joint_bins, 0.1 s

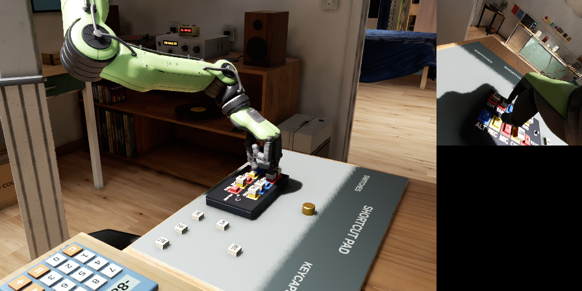R joints -18 43 99 -67 78, 358 -487 67, 0 -8 -100, 50 -86 7, 13, tips 15 26 124, 16 65 125, 6 43 74, -10 40 66. Torso joints 757. Base. Camera -92 -1170 445, 41 83 -37, 90 -44 0

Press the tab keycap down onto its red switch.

119 136 136 135 132 39 128 128 128 128 129 128 128 128 128 128 128 128 128 128 128 128
